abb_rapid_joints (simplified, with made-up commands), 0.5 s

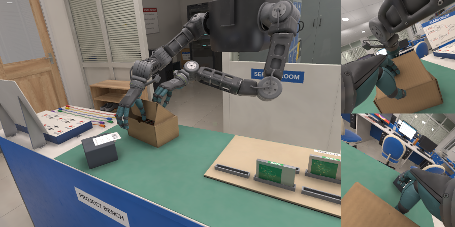R joints 58 13 -61 67 33 -60 39, 696 -25 111, 2 6 -100, 98 19 3, 84, tips 15 -5 124, 21 94 125, 4 94 125, -13 95 121. L joints 24 9 -58 105 150 75 -105, 537 -56 136, 48 -17 -86, -88 -18 -45, 52, tips 15 -14 125, 21 -79 126, 4 -82 126, -13 -83 122. Torso joints 382. Base. Camera 1103 745 465, -57 -74 -36, -76 64 -10
T_ROB_R: MoveAbsJ [57.8,13.3,-60.9,66.6,32.9,-60.3,38.7], v10, fine, tool0;
T_ROB_R: g_MoveTo 84.0;
T_ROB_R: Set_thumb [15.4,-5.0,123.5];
T_ROB_R: Set_index [21.0,93.9,125.4];
T_ROB_R: Set_middle [4.2,94.1,125.3];
T_ROB_R: Set_ring [-12.6,94.6,121.3];
T_ROB_L: MoveAbsJ [24.3,9.0,-57.7,105.1,150.4,74.7,-105.3], v10, fine, tool0;
T_ROB_L: g_MoveTo 51.6;
T_ROB_L: Set_thumb [15.3,-13.7,124.7];
T_ROB_L: Set_index [21.1,-79.1,125.5];
T_ROB_L: Set_middle [3.6,-81.5,125.7];
T_ROB_L: Set_ring [-13.1,-82.8,122.1];
Set_torso [381.6];
Set_base [0.0,0.0,0.0];

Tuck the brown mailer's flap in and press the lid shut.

T_ROB_R: MoveAbsJ [55.4,14.7,-61.4,68.9,28.9,-57.1,41.3], v30, fine, tool0;
T_ROB_R: g_MoveTo 83.8;
T_ROB_R: Set_thumb [14.6,-4.2,123.3];
T_ROB_R: Set_index [21.0,94.0,125.4];
T_ROB_R: Set_middle [4.2,94.2,125.3];
T_ROB_R: Set_ring [-12.5,94.6,121.1];
T_ROB_L: MoveAbsJ [24.1,9.6,-58.7,103.6,147.6,72.3,-103.0], v20, fine, tool0;
T_ROB_L: g_MoveTo 52.0;
T_ROB_L: Set_thumb [15.3,-13.8,124.7];
T_ROB_L: Set_index [21.1,-79.2,125.5];
T_ROB_L: Set_middle [3.6,-82.3,125.7];
T_ROB_L: Set_ring [-12.3,-80.6,122.0];
Set_base [0.0,-0.2,0.0];
